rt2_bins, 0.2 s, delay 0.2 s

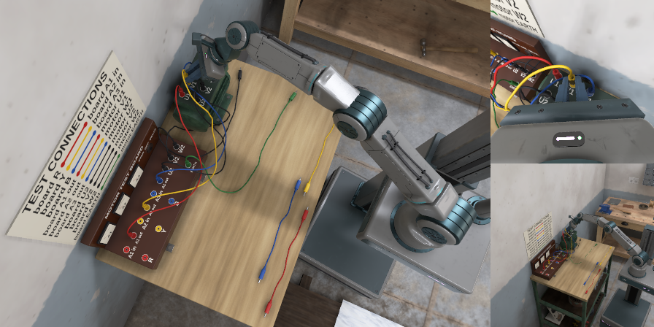R 40 -803 199, 44 -54 -71, -77 -64 1, 11. Base. Camera 440 -411 1171, -25 -12 -96, -49 87 2

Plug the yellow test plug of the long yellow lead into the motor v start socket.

0 128 128 119 128 128 128 241 128 128 128
